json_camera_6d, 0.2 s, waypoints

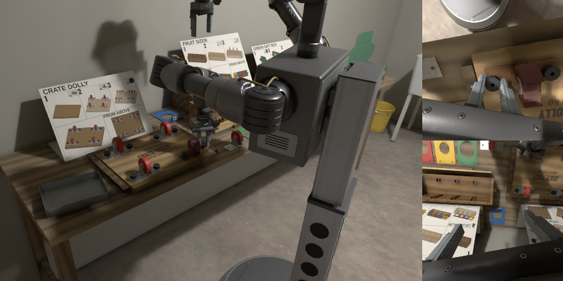R -41 -467 1446, -4 88 48, -52 40 -76, 110. L -33 16 1423, -4 87 48, -94 13 -31, 25. Base. Camera 751, 4 -87 -48
{"right": {"position": [-0.041, -0.467, 1.446], "rotation": [0.855, 0.278, -0.438, -0.517, 0.396, -0.759], "gripper": 0.110}, "left": {"position": [-0.033, 0.016, 1.423], "rotation": [0.334, 0.467, -0.819, -0.942, 0.131, -0.309], "gripper": 0.025}, "base": [0.000, 0.000, 0.000]}

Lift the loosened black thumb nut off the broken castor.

{"right": {"position": [-0.041, -0.467, 1.445], "rotation": [0.855, 0.278, -0.438, -0.517, 0.396, -0.759], "gripper": 0.110}, "left": {"position": [-0.036, 0.001, 1.417], "rotation": [0.331, 0.468, -0.820, -0.943, 0.131, -0.306], "gripper": 0.020}, "base": [0.000, 0.000, 0.000]}
